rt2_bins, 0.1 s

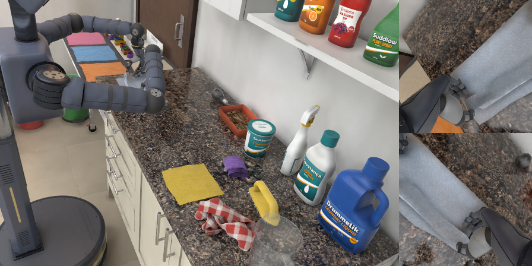R 489 -7 768, -58 2 -82, 82 -3 -58, 37, tips 15 21 124, 21 72 125, 4 72 125, -12 73 122, -28 75 109. L 542 257 768, -56 12 -82, -80 17 57, 37, tips 15 -21 124, 21 -72 125, 4 -72 126, -13 -73 121, -27 -75 110. Base. Camera -81 -1224 1509, 50 66 -56, 84 -53 12

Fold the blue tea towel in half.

0 128 128 126 128 132 128 156 128 128 128 128 128 128 128 128 128 128 128 128 128 128 128 127 128 126 129 133 128 157 128 128 128 128 128 128 128 128 128 128 128 128 128 128 128 128 128 128
